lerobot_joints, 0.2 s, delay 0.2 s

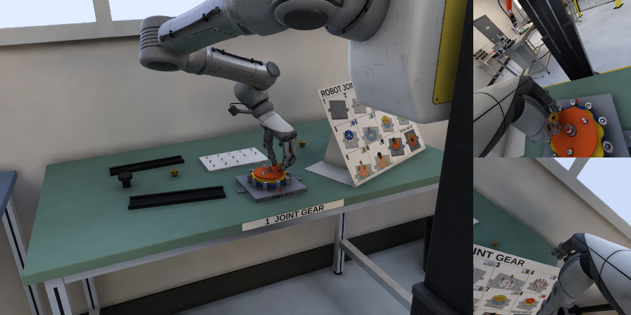R joints 46 89 -37 114 -108 66 -137, 560 -359 353, 0 0 -100, 100 0 0, 104, tips 9 -10 133, 25 112 135, 7 113 135, -11 113 131. L joints 67 41 -87 99 112 -66 -91, 487 96 73, 1 0 -100, 86 50 0, 15, tips 16 -36 133, 25 -67 135, 6 -68 135, -11 -47 60. Torso joints 881. Base. Camera -458 552 514, 88 -30 -37, -35 -94 -5
{"right_j1.pos": 46.4, "right_j2.pos": 88.5, "right_j3.pos": -36.9, "right_j4.pos": 114.5, "right_j5.pos": -107.8, "right_j6.pos": 66.1, "right_j7.pos": -137.4, "right_grip.pos": 100, "right_thumb_x.pos": 8.8, "right_thumb_y.pos": -10.0, "right_thumb_z.pos": 133.1, "right_index_x.pos": 24.9, "right_index_y.pos": 112.3, "right_index_z.pos": 134.9, "right_middle_x.pos": 6.5, "right_middle_y.pos": 112.7, "right_middle_z.pos": 135.3, "right_ring_x.pos": -11.4, "right_ring_y.pos": 113.1, "right_ring_z.pos": 131.3, "left_j1.pos": 67.0, "left_j2.pos": 41.4, "left_j3.pos": -86.6, "left_j4.pos": 99.4, "left_j5.pos": 112.1, "left_j6.pos": -65.8, "left_j7.pos": -90.7, "left_grip.pos": 15, "left_thumb_x.pos": 16.2, "left_thumb_y.pos": -36.2, "left_thumb_z.pos": 133.5, "left_index_x.pos": 25.4, "left_index_y.pos": -67.4, "left_index_z.pos": 135.1, "left_middle_x.pos": 6.0, "left_middle_y.pos": -67.6, "left_middle_z.pos": 135.0, "left_ring_x.pos": -11.2, "left_ring_y.pos": -46.8, "left_ring_z.pos": 60.1, "t1.pos": 881.2, "forward.pos": 0.0, "left.pos": 0.0, "turn_left.pos": 0.0}

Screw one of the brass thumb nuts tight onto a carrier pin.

{"right_j1.pos": 46.4, "right_j2.pos": 88.6, "right_j3.pos": -36.9, "right_j4.pos": 114.7, "right_j5.pos": -107.7, "right_j6.pos": 66.1, "right_j7.pos": -137.2, "right_grip.pos": 100, "right_thumb_x.pos": 8.8, "right_thumb_y.pos": -9.9, "right_thumb_z.pos": 133.1, "right_index_x.pos": 24.9, "right_index_y.pos": 112.2, "right_index_z.pos": 134.9, "right_middle_x.pos": 6.5, "right_middle_y.pos": 112.7, "right_middle_z.pos": 135.4, "right_ring_x.pos": -11.4, "right_ring_y.pos": 113.1, "right_ring_z.pos": 131.4, "left_j1.pos": 73.0, "left_j2.pos": 30.1, "left_j3.pos": -92.3, "left_j4.pos": 94.7, "left_j5.pos": 107.6, "left_j6.pos": -87.3, "left_j7.pos": -123.5, "left_grip.pos": 0, "left_thumb_x.pos": 17.1, "left_thumb_y.pos": -55.3, "left_thumb_z.pos": 126.7, "left_index_x.pos": 23.7, "left_index_y.pos": -57.4, "left_index_z.pos": 132.0, "left_middle_x.pos": 6.6, "left_middle_y.pos": -56.3, "left_middle_z.pos": 130.8, "left_ring_x.pos": -11.2, "left_ring_y.pos": -47.1, "left_ring_z.pos": 60.2, "t1.pos": 881.2, "forward.pos": 0.1, "left.pos": 0.0, "turn_left.pos": 0.0}
